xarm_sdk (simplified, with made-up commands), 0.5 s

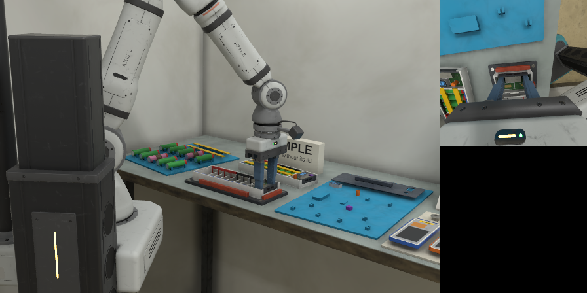R 192 -373 855, 0 1 -100, -81 59 0, 40. Camera -1035 -352 1257, 97 7 -25, 8 -100 1
arm.set_servo_cartesian([192.2, -372.8, 854.9, 179.7, 0.2, -126.2])
arm.set_gripper_position(308)

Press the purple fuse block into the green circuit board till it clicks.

arm.set_servo_cartesian([179.8, -404.0, 889.6, 179.8, 0.1, -127.1])
arm.set_gripper_position(169)
